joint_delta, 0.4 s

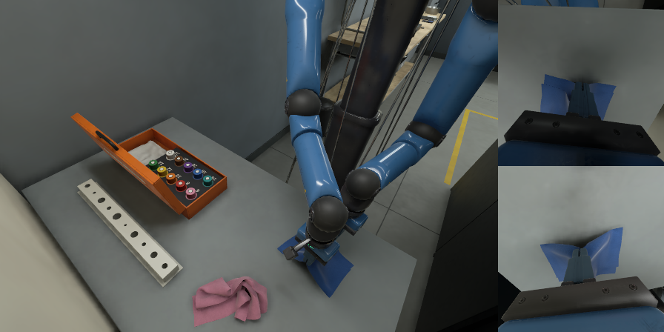R joints -43 29 54 3 -85 -128, 447 142 63, -6 1 -100, -16 -99 0, 2. L joints -12 -17 111 0 -93 3, 326 162 62, 1 0 -100, 15 99 0, 2. Torso joints 845. Base. Camera 808 189 701, -58 -44 -69, -64 77 4

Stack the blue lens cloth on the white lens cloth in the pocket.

R500483574498448517499 L502500543500458484499 B500500500
